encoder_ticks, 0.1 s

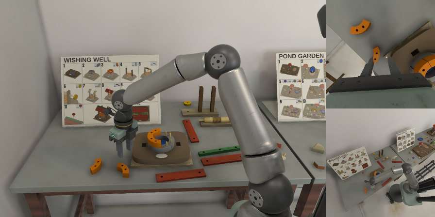R joints 36 32 40 99 -24 54 19, 567 -55 988, 6 0 -100, -11 -99 -1, 42. Torso joints 519. Camera 71 585 1611, 40 -78 -48, -89 -45 -1
2453,2410,2499,3180,1771,2664,2270,42,519

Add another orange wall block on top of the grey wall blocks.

2410,2448,2479,3150,1759,2688,2304,42,519
